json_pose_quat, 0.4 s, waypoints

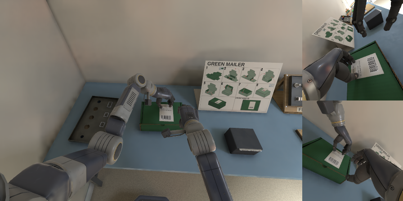R 482 -113 953, 37 2 -93, 93 3 37, 50, tips 15 14 125, 21 79 126, 4 78 126, -13 78 122, -27 80 110. L 598 -48 901, 4 -16 -99, -24 96 -17, 35, tips 12 -20 125, 21 -69 125, 4 -69 125, -12 -70 122, -27 -72 109. Base. Camera 113 4 1502, 65 4 -76, 6 -100 0
{"right": {"position": [0.482, -0.113, 0.953], "rotation": [0.131, 0.683, 0.705, 0.138], "gripper": 0.050, "thumb": [0.015, 0.014, 0.125], "index": [0.021, 0.079, 0.126], "middle": [0.004, 0.078, 0.126], "ring": [-0.013, 0.078, 0.122], "little": [-0.027, 0.080, 0.110]}, "left": {"position": [0.598, -0.048, 0.901], "rotation": [0.008, -0.124, 0.989, -0.084], "gripper": 0.035, "thumb": [0.012, -0.020, 0.125], "index": [0.021, -0.069, 0.125], "middle": [0.004, -0.069, 0.125], "ring": [-0.012, -0.070, 0.122], "little": [-0.027, -0.072, 0.109]}, "base": [0.000, 0.000, 0.000]}

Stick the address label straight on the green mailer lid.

{"right": {"position": [0.485, -0.209, 0.977], "rotation": [0.101, 0.688, 0.711, 0.107], "gripper": 0.055, "thumb": [0.015, 0.011, 0.125], "index": [0.021, 0.082, 0.126], "middle": [0.004, 0.082, 0.125], "ring": [-0.013, 0.083, 0.122], "little": [-0.027, 0.084, 0.109]}, "left": {"position": [0.551, -0.049, 0.910], "rotation": [0.002, -0.168, 0.985, -0.030], "gripper": 0.031, "thumb": [0.015, -0.024, 0.125]}}
